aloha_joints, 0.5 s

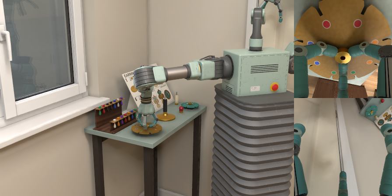R joints 3 146 74 101 -79 131 154, 206 -159 616, 42 0 -91, 65 70 30, 142, tips 0 -82 147, 71 41 147, -71 41 147. L joints 87 103 -112 122 -126 80 -87, 237 513 21, 0 0 -100, 8 -100 0, 23, tips 0 20 131, 17 -9 131, -17 -9 131. Torso joints 393. Base. Camera -1546 959 729, 93 -24 -28, -25 -97 -2
[1.516, 1.790, -1.963, 2.124, -2.206, 1.405, -1.511, 0.16, 0.000, 0.020, 0.131, 0.017, -0.009, 0.131, -0.017, -0.009, 0.131, 0.044, 2.550, 1.294, 1.759, -1.383, 2.288, 2.695, 1.00, 0.000, -0.082, 0.147, 0.071, 0.041, 0.147, -0.071, 0.041, 0.147, 0.393, 0.000, 0.000, 0.000]

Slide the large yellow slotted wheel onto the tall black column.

[1.520, 1.807, -1.884, 2.152, -2.201, 1.499, -1.549, 0.06, 0.000, 0.017, 0.129, 0.011, -0.006, 0.127, -0.011, -0.006, 0.127, 0.044, 2.549, 1.294, 1.760, -1.383, 2.288, 2.695, 1.00, 0.000, -0.082, 0.147, 0.071, 0.041, 0.147, -0.071, 0.041, 0.147, 0.393, 0.000, 0.000, 0.000]
